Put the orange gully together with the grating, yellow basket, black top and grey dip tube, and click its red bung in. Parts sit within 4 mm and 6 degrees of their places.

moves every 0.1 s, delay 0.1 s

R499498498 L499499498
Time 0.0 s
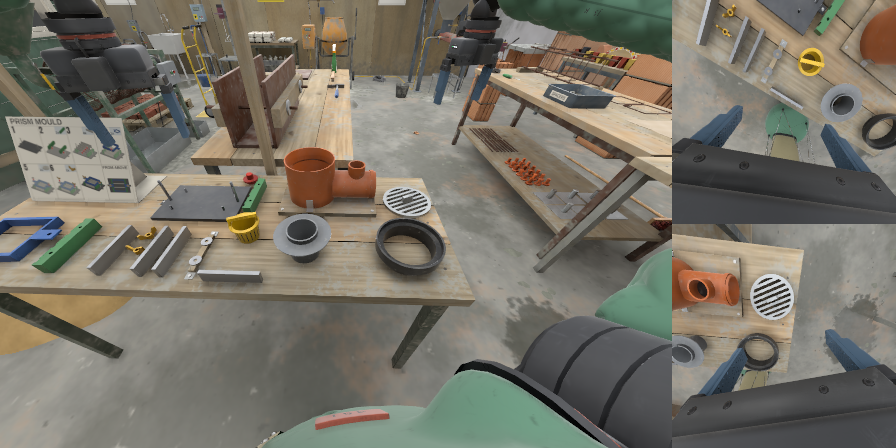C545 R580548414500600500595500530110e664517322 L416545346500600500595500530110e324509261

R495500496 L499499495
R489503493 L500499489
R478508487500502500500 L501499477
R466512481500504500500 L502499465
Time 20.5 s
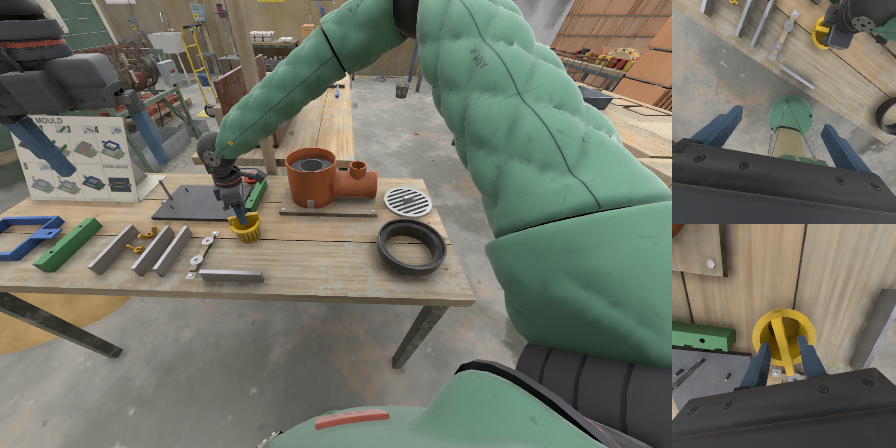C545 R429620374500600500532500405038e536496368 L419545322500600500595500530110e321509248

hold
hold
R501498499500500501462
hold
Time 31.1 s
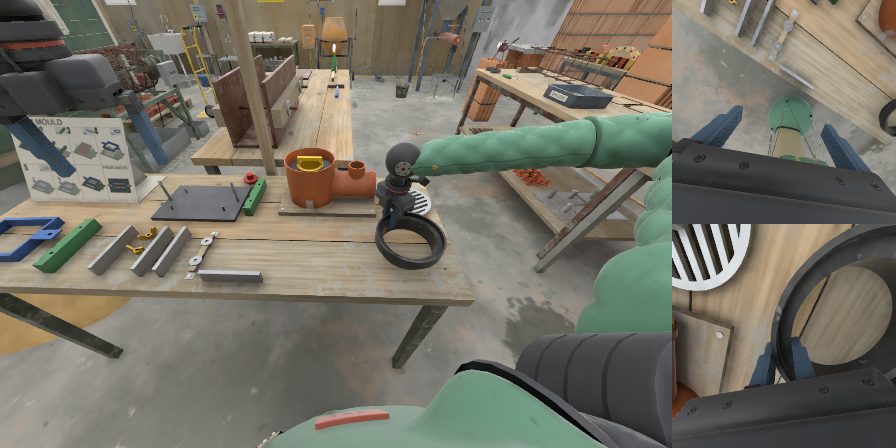C545 R540623376499600501554501416022e658540338 L419545322500600500595500530110e319510247

R476454519e474475522
R470458526e468476527
R467462529e464478529
R465467530e460479530
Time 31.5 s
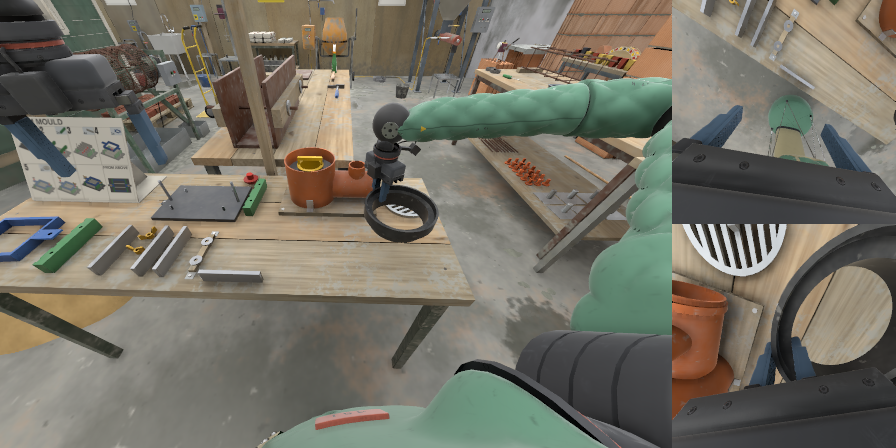C545 R530605386500600500554501416022e650531344 L418545322500600500595500530110e319510247

R464469530e459480529
R464472531e457483528
R463474532e454485528
R461476533e451487528
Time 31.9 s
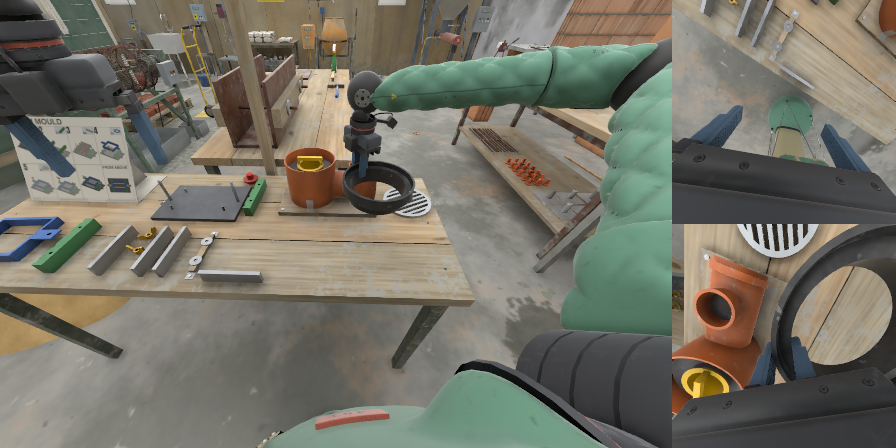C545 R515593399500600500554500416022e635522354 L419545322500600500595500530110e319510247

R461478533e452490526
R461479534e449491525
R462479534e450491522
R462481534e448493521
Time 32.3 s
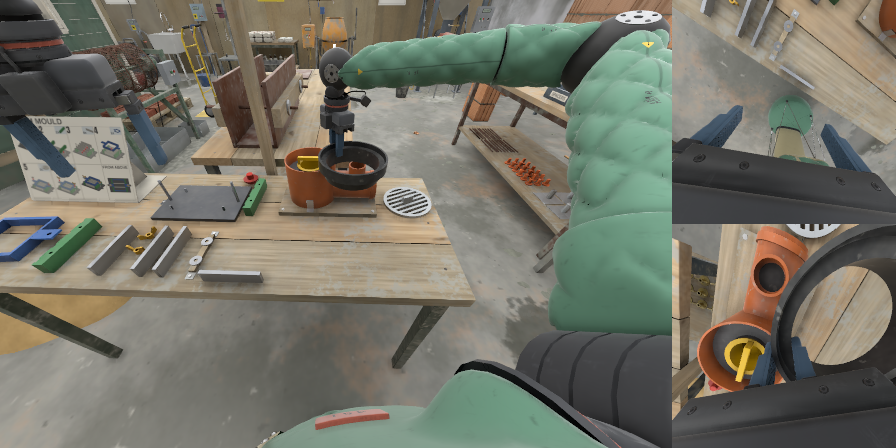C545 R497584414500600500554500416022e616516364 L419545322500600500595500530110e320510247

R461483534e446498521
R461485534e444500520
R460488535e442502518
R461494535e441506517
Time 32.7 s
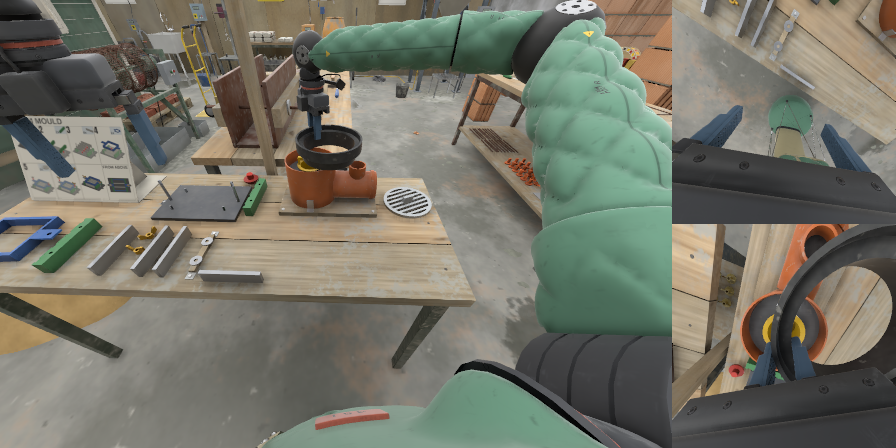C545 R480578429500600500554500416022e596513371 L419545322500600500595500530110e320510247

R463502534e441511516
R473513525
R484521516
R495519507
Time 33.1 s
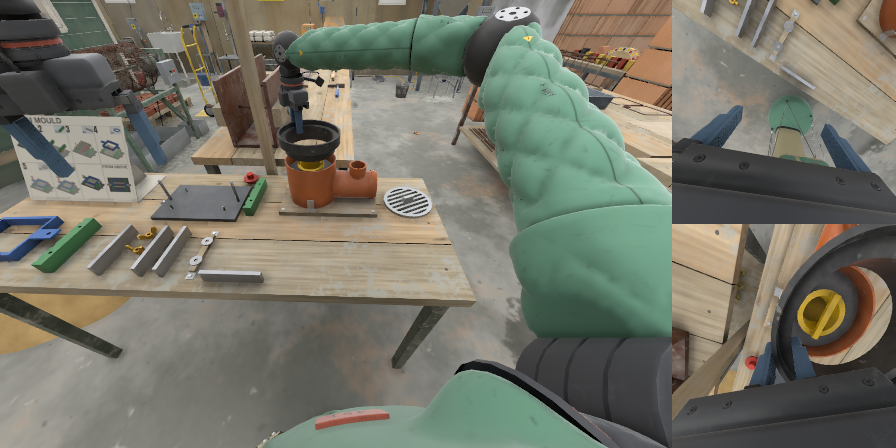C545 R466582442500600501554501416022e577515376 L419545321500600500595500530110e320509246

R502511501
hold
hold
R501498499498500499500
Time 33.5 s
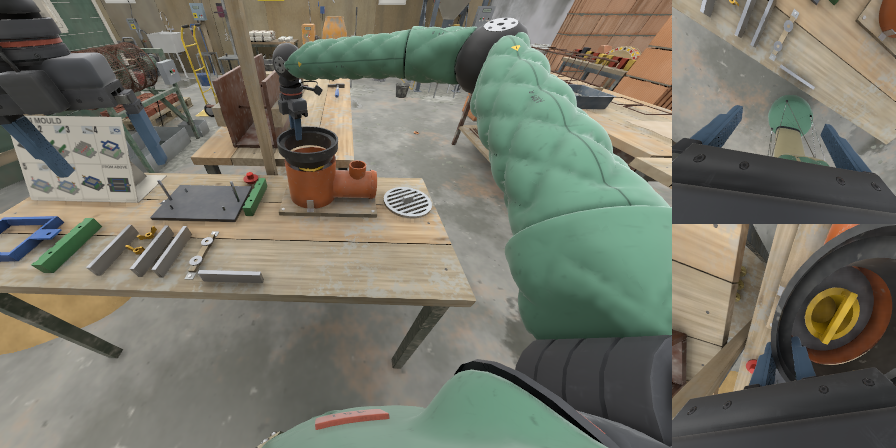C545 R465586443499600501554501416022e574519377 L419545321500600500595500530110e320509246

hold
hold
hold
hold
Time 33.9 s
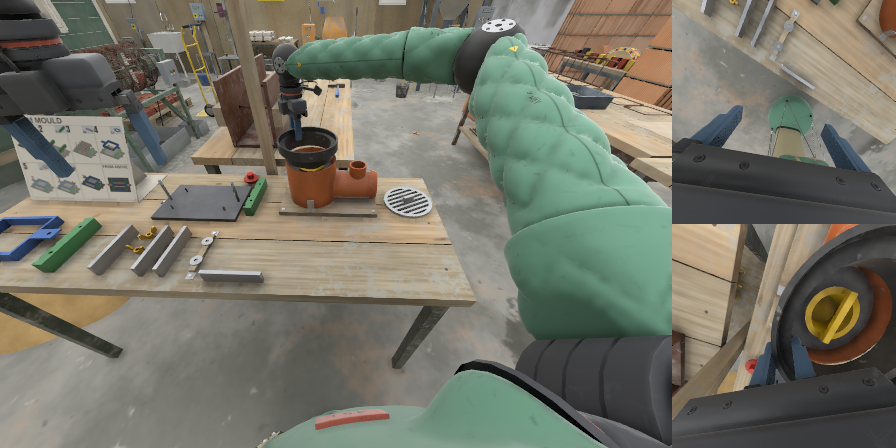C545 R465587443500600500554500416022e574519377 L419545321500600500595500530110e320509246

R503497498
R504497498
hold
R503497499
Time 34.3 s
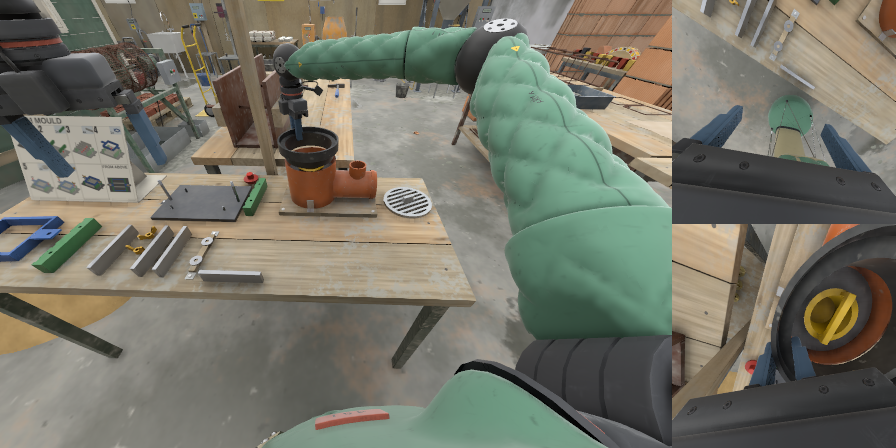C545 R465587443500600500554500416022e574519377 L419545321500600500595500530110e320509247

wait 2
R502499500499500499500
R502501500498500499500
R502508500
R502514499498500499500
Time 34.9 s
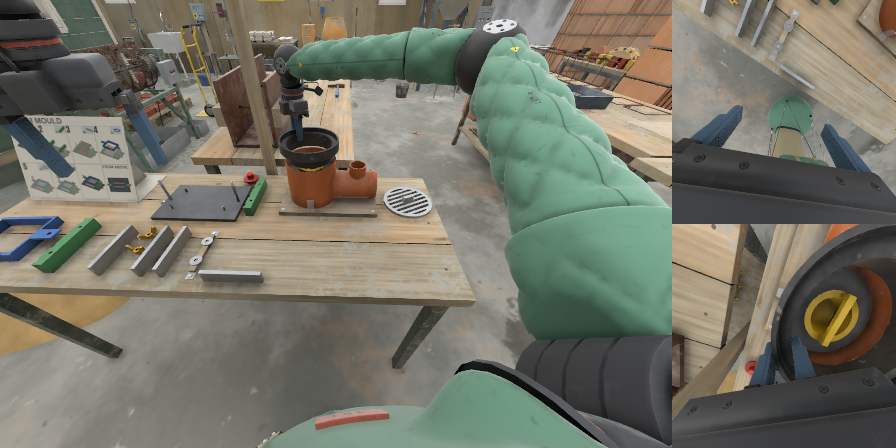C545 R466587444500600499554499416022e574519378 L419545321500600500595500530110e320509247

R502517499
R502517499
R502513499499500499500
R501506498
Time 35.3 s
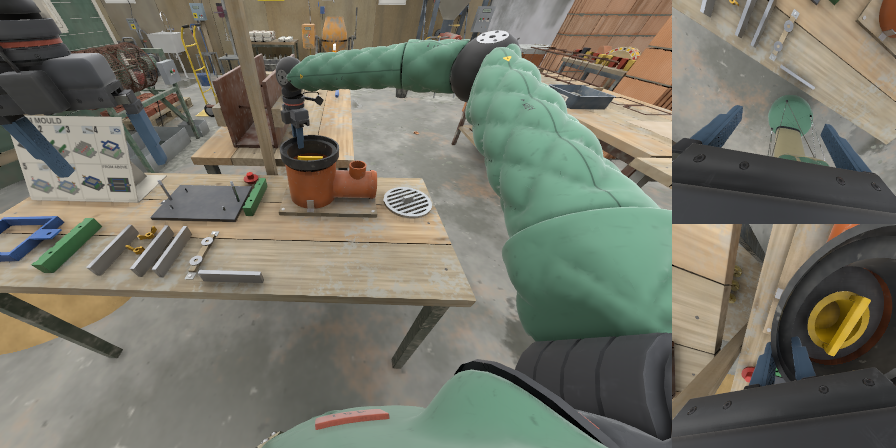C545 R466595444501600499554499416022e574524378 L419545321500600500595500530110e320509246

R501500498
hold
hold
hold
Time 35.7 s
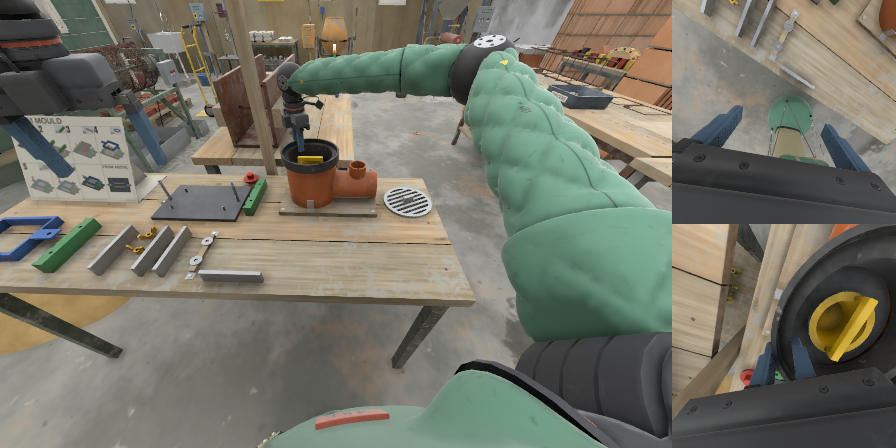C545 R466597444501600499554498416022e574525379 L419545321500600500595500530110e320509247

R501500499500500500516
hold
hold
hold
R502494499
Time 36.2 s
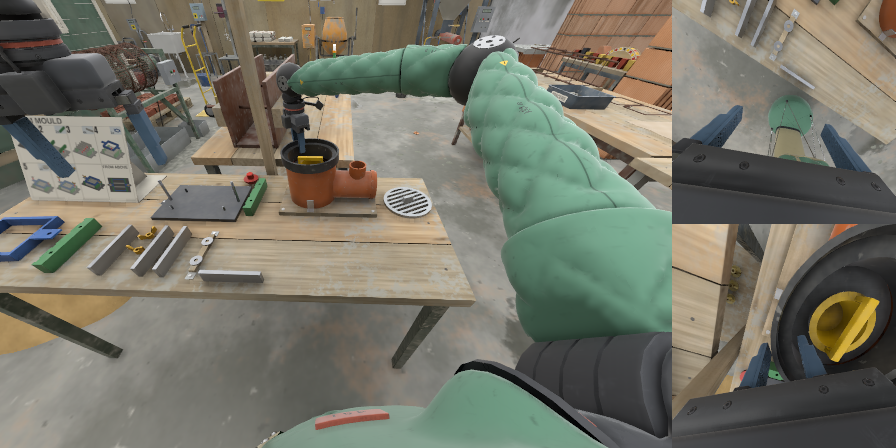C545 R466598444501600499554498416038e574525379 L419545321500600500595500530110e320509247

R502487499e491498501
R503476499e491493500
R504466498e494489498
R514464496
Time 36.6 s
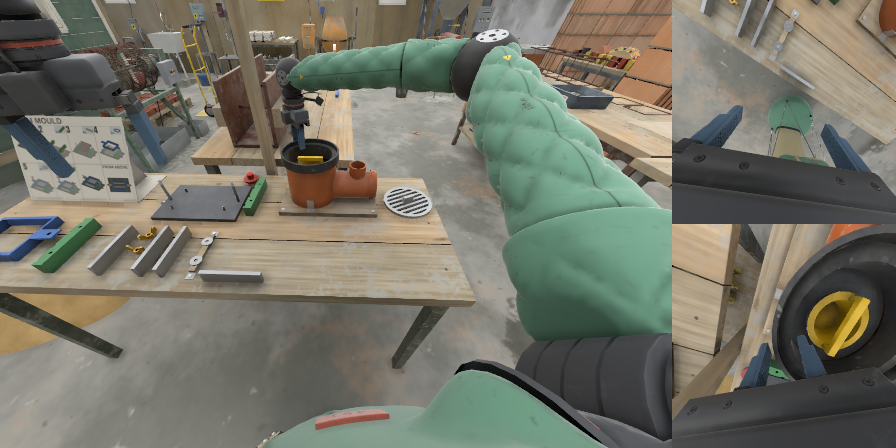C545 R466593444501600499554498416038e574522378 L419545321500600500595500530110e320509246

R529469492
R544480489500501500503
R552490487500502500500
R554499486500502500500e542503490
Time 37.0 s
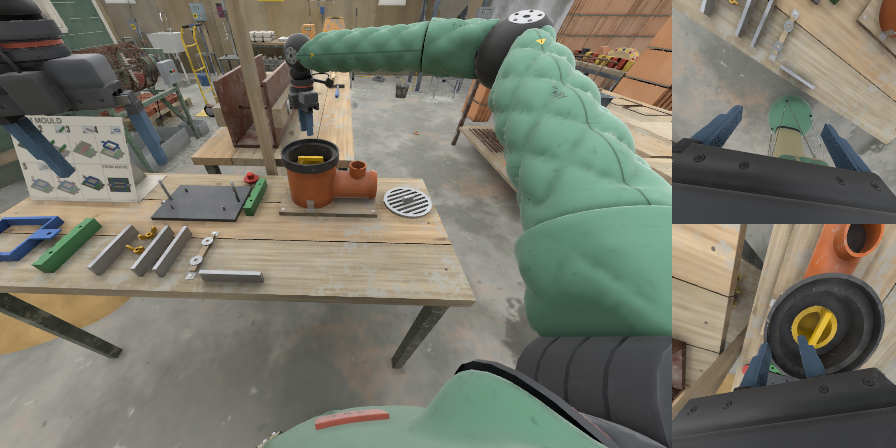C545 R477580441501600499553499415041e585516375 L419545321500600500595500530110e320509247

R552503486500502500500e541504488
R551505486e540508488
R552508486499502500500e541509486
R552509487
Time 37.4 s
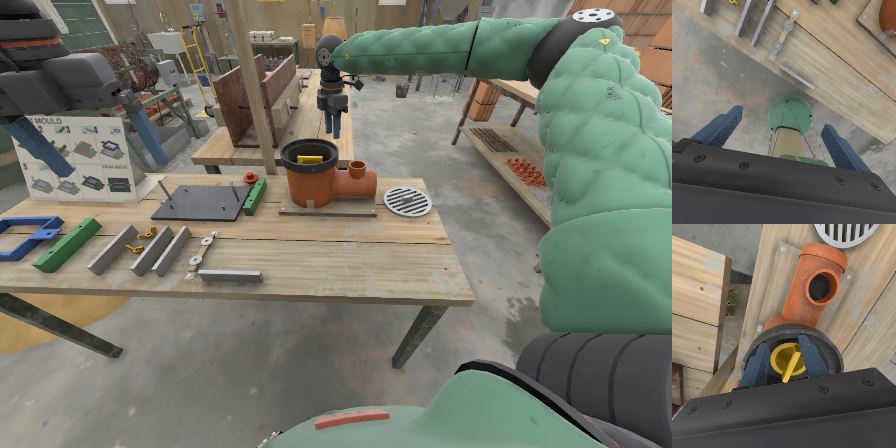C545 R499582435501600499551499414041e607516368 L419545321500600500595500530110e320510247

R553510486500502500500
R552511486
R551512486500502500500
R550515486500502500500e535514480
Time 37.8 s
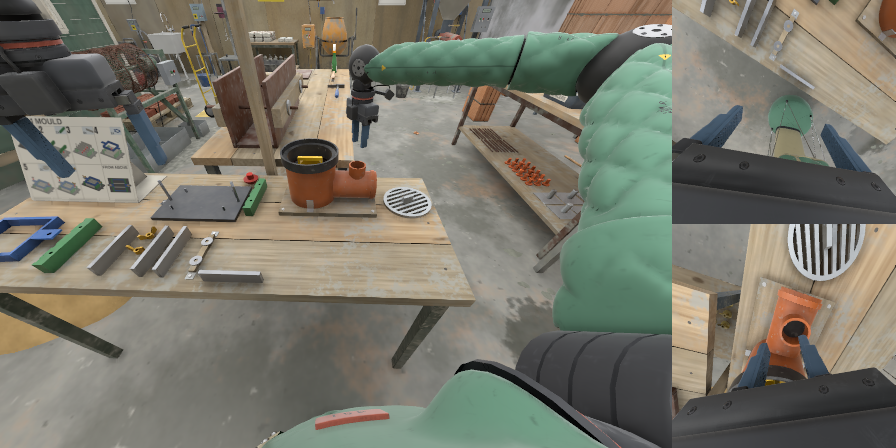C545 R521587430500600499549499413041e627521360 L419545322500600500595500530110e319510247

R551517486500502500500e534514479
R548518487e530514480
R546521488500501500500
R544526488500502500500
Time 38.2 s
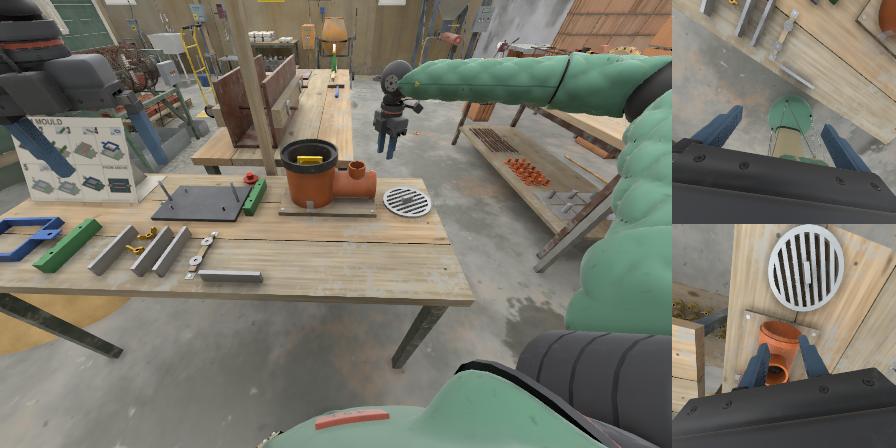C545 R543595425500600500547500412041e644527349 L419545322500600500595500530110e319510247

R542529488500502500500
R536535489500502499500
R531541491
R522541493500501500500e508515494
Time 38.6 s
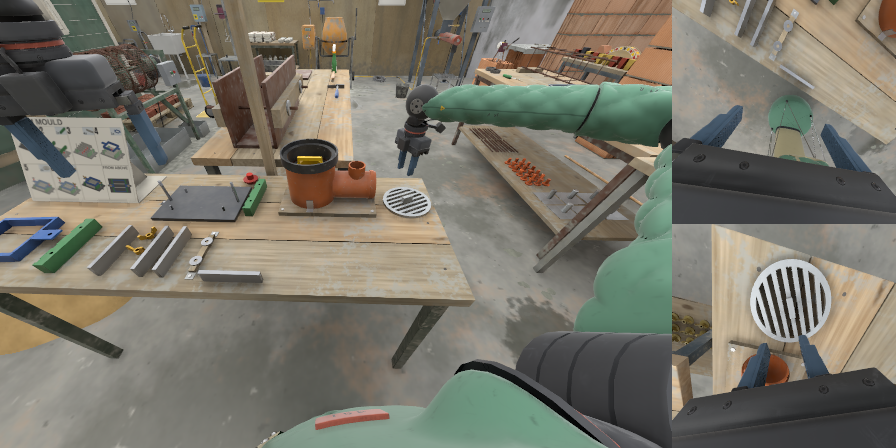C545 R561608421500600500544500410041e656536339 L419545322500600500595500530110e319510247

R513538495e501509500
R505527498
R501516498
R499506499
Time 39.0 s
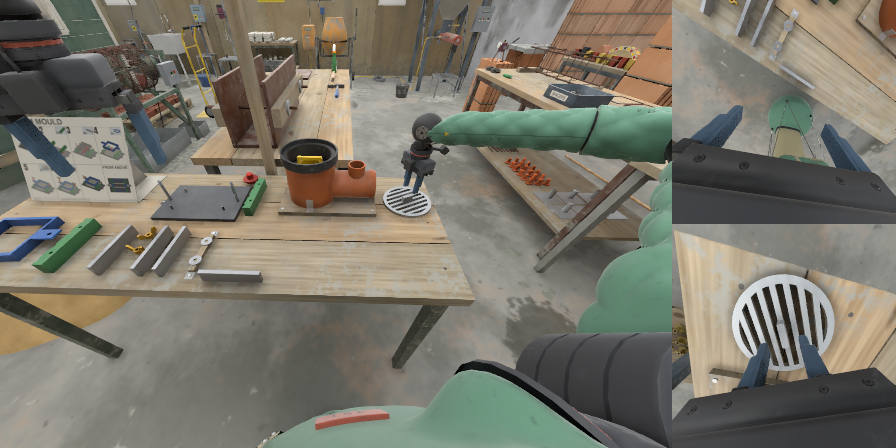C545 R568624419500600499543500410041e659540336 L418545322500600500595500530110e319510247

hold
hold
hold
hold
hold
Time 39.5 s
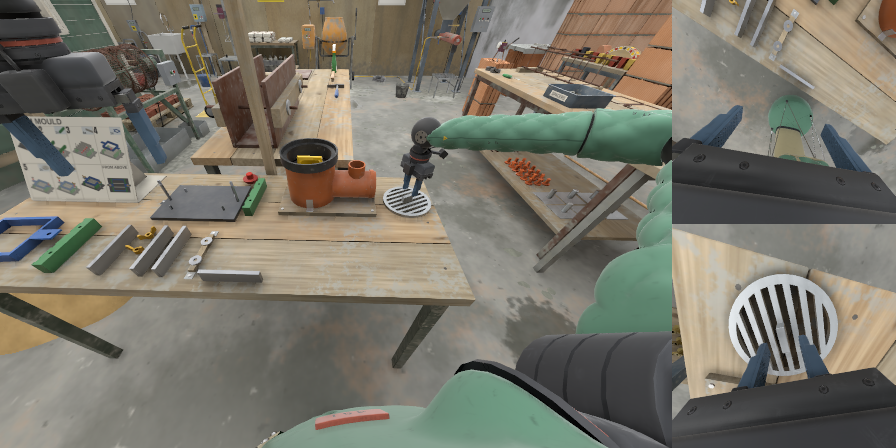C545 R568626419500600499543500410041e659541336 L418545322500600500595500530110e319510247

R498498499
R496498499
hold
hold
hold
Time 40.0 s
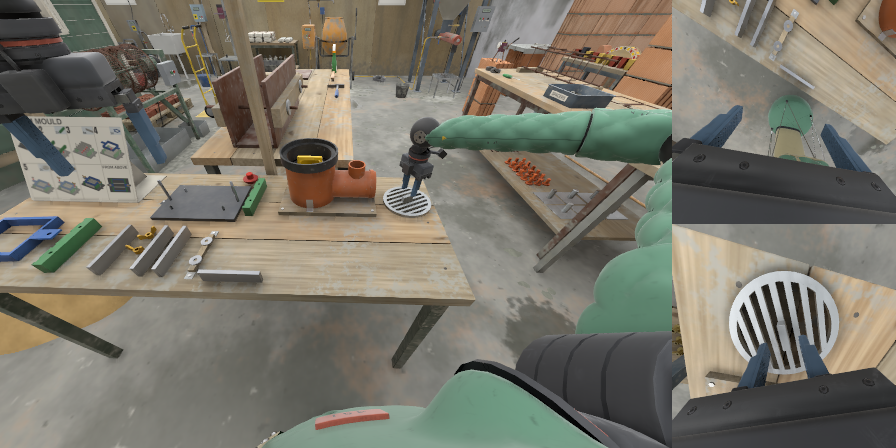C545 R567626419500600500543500410041e659541337 L418545322500600500595500530110e319510247

R500502498
R499506498
R498513499
R498518500
